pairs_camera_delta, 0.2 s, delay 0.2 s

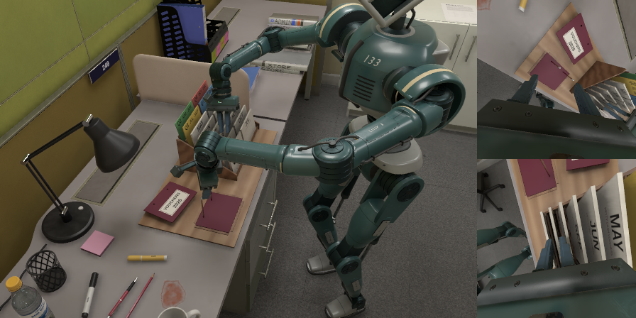R -50 -109 1432, 6 93 36, -94 -7 33, 13. L -103 72 1146, -15 50 86, -22 -86 46, 70. Base. Camera 1047, -2 -74 -67

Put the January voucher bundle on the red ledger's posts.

R: position x=+3 y=+10 z=+7 rotation rx=+0.0 ry=+0.0 rz=+0.1 | L: position x=+0 y=+0 z=+0 | base forward=+0 left=+0 turn_left=+0.0
